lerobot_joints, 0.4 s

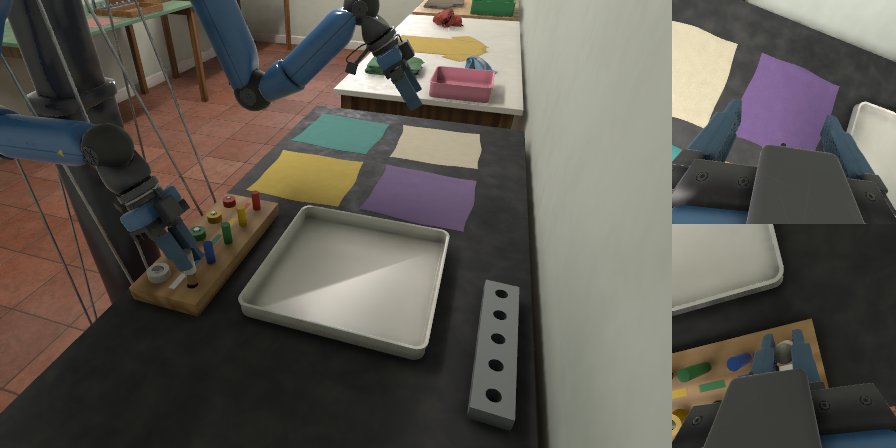R joints 1 -45 139 -2 -63 3, 279 -226 93, 50 -4 -87, -8 -100 0, 20. L joints 8 12 122 -1 -99 1, 569 291 250, 57 10 -82, 17 -98 0, 92. Torso joints 721. Base. Camera 711 -716 594, -25 78 -58, 95 31 0
{"right_j1.pos": 1.3, "right_j2.pos": -45.3, "right_j3.pos": 138.8, "right_j4.pos": -1.8, "right_j5.pos": -63.5, "right_j6.pos": 3.4, "right_grip.pos": 21, "left_j1.pos": 8.3, "left_j2.pos": 12.2, "left_j3.pos": 121.8, "left_j4.pos": -0.9, "left_j5.pos": -98.9, "left_j6.pos": 1.2, "left_grip.pos": 98, "t1.pos": 721.5, "forward.pos": 0.0, "left.pos": 0.0, "turn_left.pos": 0.0}

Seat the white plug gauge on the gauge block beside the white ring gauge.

{"right_j1.pos": 1.2, "right_j2.pos": -45.8, "right_j3.pos": 138.5, "right_j4.pos": -1.8, "right_j5.pos": -62.8, "right_j6.pos": 3.6, "right_grip.pos": 0, "left_j1.pos": 8.3, "left_j2.pos": 12.2, "left_j3.pos": 121.8, "left_j4.pos": -0.9, "left_j5.pos": -98.9, "left_j6.pos": 1.2, "left_grip.pos": 98, "t1.pos": 721.5, "forward.pos": 0.0, "left.pos": -0.1, "turn_left.pos": 0.0}
